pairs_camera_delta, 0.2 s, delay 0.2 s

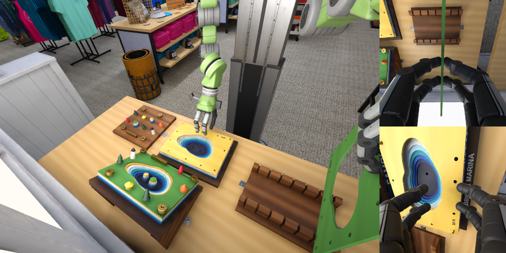R 64 7 731, -9 87 48, 50 -38 78, 45, tips 18 -30 147, 18 31 147, -18 31 147, -18 -30 146. L 272 45 238, 10 69 72, 82 36 -45, 0, tips 18 6 145, 18 -8 146, -18 -8 146, -18 6 146. Base. Camera 622, -10 -70 -71

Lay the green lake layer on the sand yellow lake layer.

R: position x=+1 y=-2 z=-15 rotation rx=-28.9 ry=-9.9 rz=+13.3 grip=+1 thumb thumb_x=+0 thumb_y=+0 thumb_z=+0 index index_x=+0 index_y=+0 index_z=+0 middle middle_x=+0 middle_y=+0 middle_z=+0 ring ring_x=+0 ring_y=-1 ring_z=+0 | L: position x=-100 y=-39 z=+41 rotation rx=+2.3 ry=+18.5 rz=+19.4 thumb thumb_x=+0 thumb_y=-19 thumb_z=-12 index index_x=+0 index_y=+30 index_z=-18 middle middle_x=+0 middle_y=+32 middle_z=-20 ring ring_x=+0 ring_y=-32 ring_z=-20 | base forward=+0 left=+0 turn_left=+0.0
